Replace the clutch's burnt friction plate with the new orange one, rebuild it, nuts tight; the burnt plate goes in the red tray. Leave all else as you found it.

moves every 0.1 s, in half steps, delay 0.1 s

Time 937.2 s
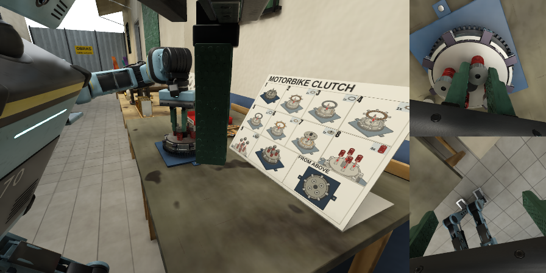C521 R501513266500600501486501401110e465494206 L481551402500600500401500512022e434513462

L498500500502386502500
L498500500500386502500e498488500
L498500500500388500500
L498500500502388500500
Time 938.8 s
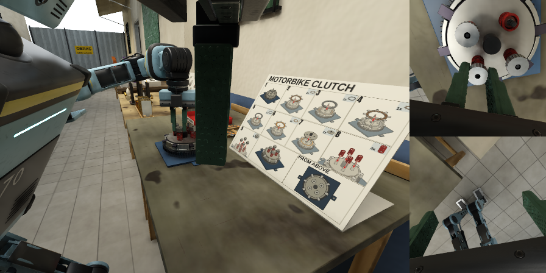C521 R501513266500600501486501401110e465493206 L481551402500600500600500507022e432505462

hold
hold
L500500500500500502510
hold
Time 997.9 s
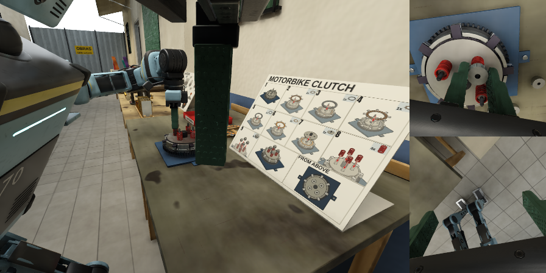C521 R501513266500600501486501401110e465494206 L476552413500600500481500598024e424518468

L500500500502386500500
L500500500502386500500
L500500500502388500500e500494500
L500500500502388500500
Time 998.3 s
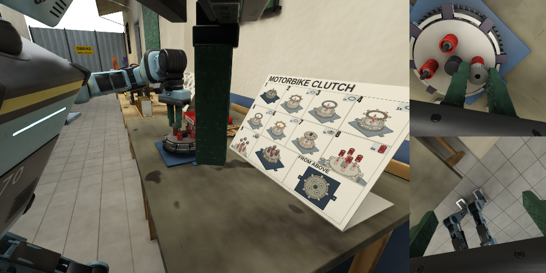C521 R501513266500600501486501401110e465494206 L476552413500600500414500551024e424516468

L500500500502386502500e500490500
L500500500500388502500
L500500500500388500500
L500500500500388500500
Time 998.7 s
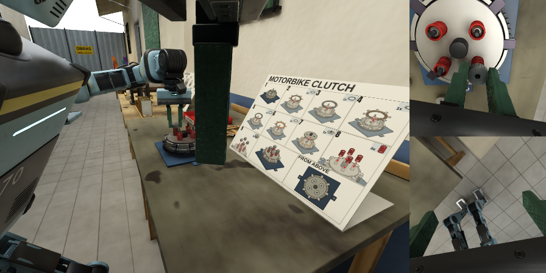C521 R501513266500600501486501401110e465494206 L476552413500600500404500471024e423515468

L500500500500386502500e498488500
L500500500500388502500
L500500500502388500500
L498500500502386500500
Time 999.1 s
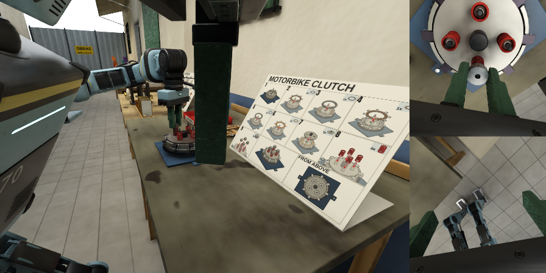C521 R501513266500600501486501401110e465493206 L476552413500600500458500409024e423513468

L498500500500388500500e496492502
L498500500500388500500
L500500500500386500500
L500500500502388502500
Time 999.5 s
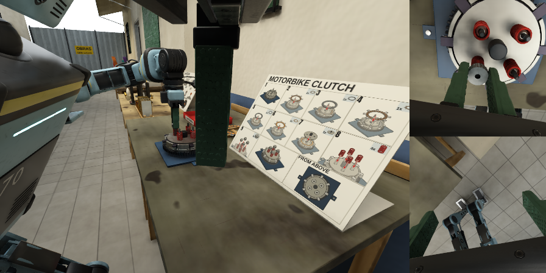C521 R501513266500600501486501401110e465494206 L476552413500600500539500408024e423512468

L500500500502388502500e500490500
L500500500502386500500
L500500500502386500500
Re498502500 L500500500500388500500e498492500
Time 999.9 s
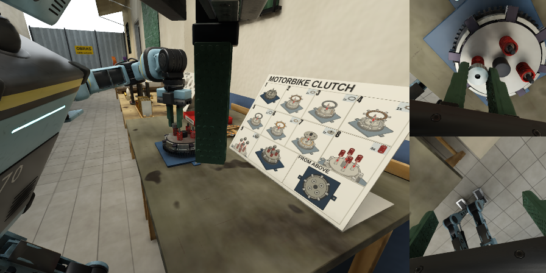C521 R501513266500600501486501401110e465493206 L476552413500600500595500468024e422511468

L500500500500396500500
L500500500500434500500
L500500500500476500500
hold
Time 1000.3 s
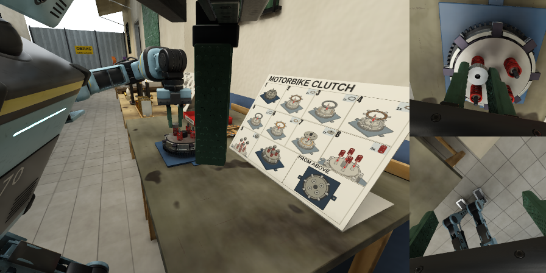C521 R501513266501600501486501401110e465493206 L476552413500600500596500527024e422510468

hold
L500500500500500500510
L500500500500500500508
hold
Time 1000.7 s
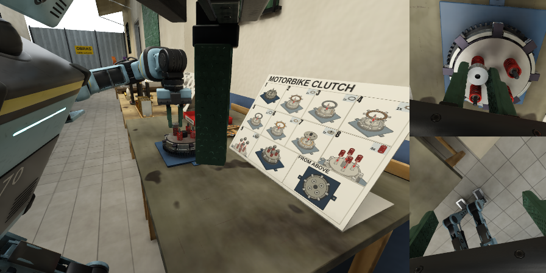C521 R501513266500600501486501401110e465493206 L476552413500600500596500528032e422510468

hold
L500500500500508500500
L500500500500546500500
L500500500500588500500
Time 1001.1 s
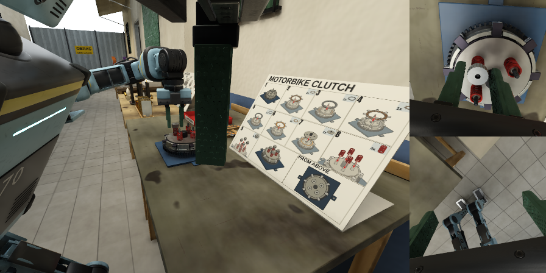C521 R501513266500600501486501401110e465493206 L476552413500600500598500521032e422510468

L500500500500608500500e500502500
L500500500500612500500
L500500500498612500500
L500502500498614502500
